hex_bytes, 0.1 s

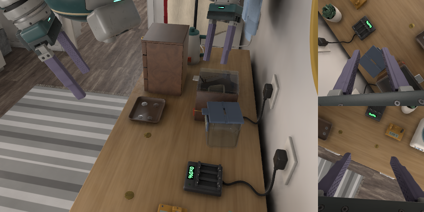R -161 283 465, 38 92 8, 11 4 -99, 80. L 148 341 660, -17 90 -40, -71 17 68, 44. Camera 650, -1 61 80, 100 1 0

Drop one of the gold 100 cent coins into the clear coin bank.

80080080080080080000088D83D8C97487598BB8F3
